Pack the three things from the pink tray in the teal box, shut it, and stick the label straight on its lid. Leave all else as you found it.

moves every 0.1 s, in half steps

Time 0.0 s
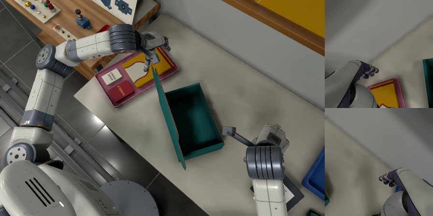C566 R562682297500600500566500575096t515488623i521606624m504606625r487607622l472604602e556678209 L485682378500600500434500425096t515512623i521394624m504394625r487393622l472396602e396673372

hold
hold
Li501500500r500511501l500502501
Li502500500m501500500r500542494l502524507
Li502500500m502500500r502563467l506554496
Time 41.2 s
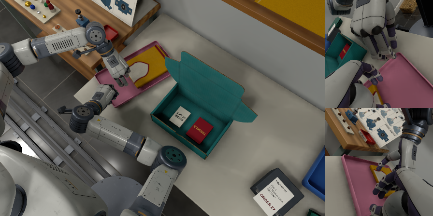C566 R434721359520595525520471593018t515530625i523563625m506563626r490540566l478539560e493698285 L443721382506599515451490587046t515484625i524422625m506422626r490460566l478461560e356666370

Le507548485
Le510550483
Le510552480
Le515552480
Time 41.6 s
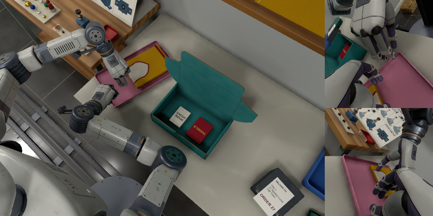C566 R435720359520595525520471593018t515530625i523563625m506563626r490540566l478539560e493698285 L443721382506599514451490587046t515484625i524422625m506422626r490460566l478461560e358676367

Le518552477
Le521550478
Le519540482
hold
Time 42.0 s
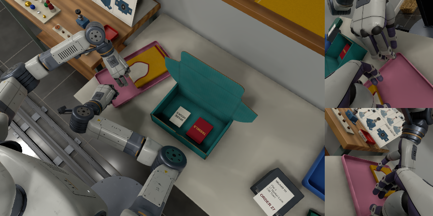C566 R435721358520595525520471593018t515530625i523563625m506563626r490540566l478539560e493698285 L443721382506599514451490587046t515484625i524422625m506422626r490460566l478461560e361685362

hold
hold
R500520500 L505512504
R499542498e500508490 L509526506
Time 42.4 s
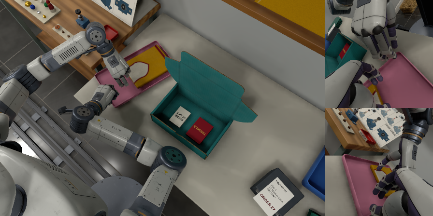C566 R434723358520595525520471593018t515530625i523563625m506563626r490540566l478539560e493698285 L443723383506599515451490587046t515484625i524422625m506422626r490460566l478461560e362686362

R499558498e500514486 L516542508
R499554498e498514487 L520546510
R495542496e495514489 L522538514
R493526493t500499500 L523524515
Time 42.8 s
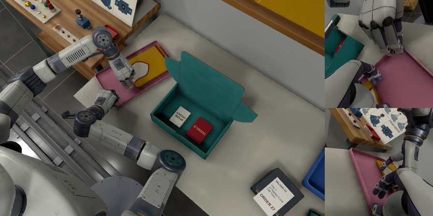C566 R433730358520595526520470593013t512535623i523563625m506563626r490540566l478539560e493700283 L447730385506599515451490587046t515484625i524422625m506422626r490460566l478461560e366688361

R495524496 L526514519
Rt504493502 L526506519
Rt505491502 L523490518497500495500
Rt506489503 L516476516492500489500
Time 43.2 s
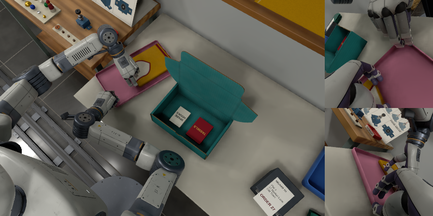C566 R433732357520595526520470593016t515532624i523563625m506563626r490540566l478539560e492701283 L452730388508599513451492587046t515484625i524422625m507422626r490460566l478461560e371688362

R505514504 L510462515488500484500
Rt500499500i501501501 L508456511488500479500
Rt498503500 L511452512488496479500m499500499
L514452512488492479500
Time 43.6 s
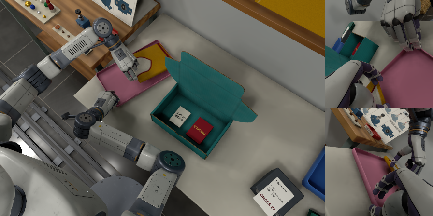C566 R433732357520594526520470593019t516529625i523563625m506563626r490540566l478539560e492701282 L453721389520598505450505586046t515484625i524422625m507423625r490460566l478461560e371687363

Rt499502500 L517454513489488481500m499499500
L517456513490486480500
L517456513489484478500
Ri501499500 L517458513488488477500
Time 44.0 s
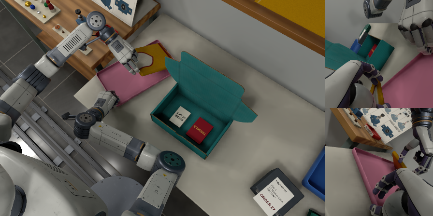C566 R433732358520594527520469593018t515530625i524564626m506563626r490540566l478539560e492701282 L457712391533594501444519581046t515484625i524422625m507422625r490460566l478461560e370687363

L512474513487500475500m499499501
L508492511486516473500
L505504511485524472500
L504502512485524472500
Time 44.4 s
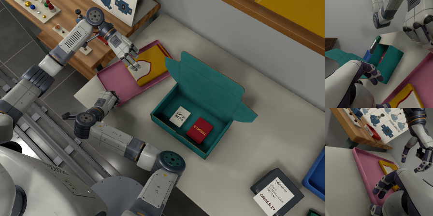C566 R433732358520594527521469593018t515530625i524564626m506563626r490540566l478539560e492701282 L459710392549586488458536583047t515484625i524422625m506422626r490460566l478461560e374687362

Ri500499500 L503494510482512471500
R500508500 L501484512478500469500
R501492502i500498500 L501480512476490470500
R508470501 L502476513476486470500
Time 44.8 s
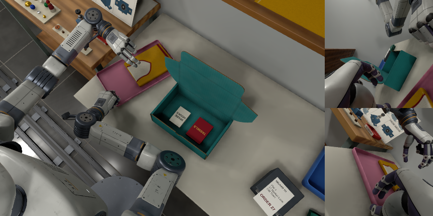C566 R434731358520595526520470593018t515530625i524563626m506563626r490540566l478539560e492701282 L460706394565572477467555577047t515484625i524422625m506422626r490460566l478461560e378688361

R528444495498494501500 L507478510481480477500
R553432482501486502500i500501500e572472488 L510482507484474484500
R579440466504476502500e610468461 L513484505490466493500
R595452457505470504500e630466434 L516486506493462497500e454534474
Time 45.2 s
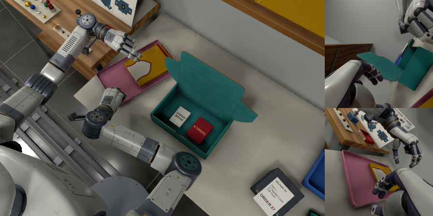C566 R444719354516594529510469595018t515530625i524563626m506563626r490540566l478539560e504696280 L462702396576563484459565564047t515484625i524422625m506422626r490460566l478461560e374694357

R601462452505468507500e635462411 L518488504496460501500
R603462451505468507500e632450396 L516488506494458502500
R603462451505466507500e622438385 L516488506493458500500
R603462451505466507500e609426378 L516488506493460500500
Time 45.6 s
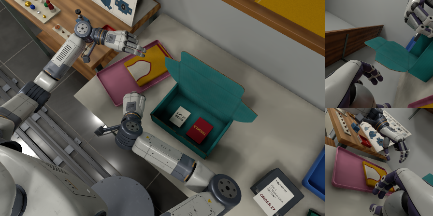C566 R464712344505594534490466594018t515530625i524563626m506563626r490540566l478539560e530687261 L466700398577564502443567547047t515484625i524422625m506422626r490460566l478461560e366700352

R603462451505466507500e596414372 L516490506491460501500
R603462451505468507500 L516490508489462505500
R601462452503468505500 L514492510486462508500
R599462453503468505500 L513492511483464507500
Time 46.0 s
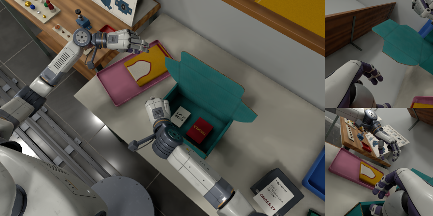C566 R483704335494593537471463588018t515530625i524563626m506563626r490540566l478539560e546670236 L469698400572568516431567525047t515484625i524422625m506422626r490460566l478461560e361702349

R587464460502472503500 L511494509485470506500
R574470466500476503500 L510496507486474505500
R564472469498478501500 L509496509488476504500
R563472472497482500500 L507496507489478505500
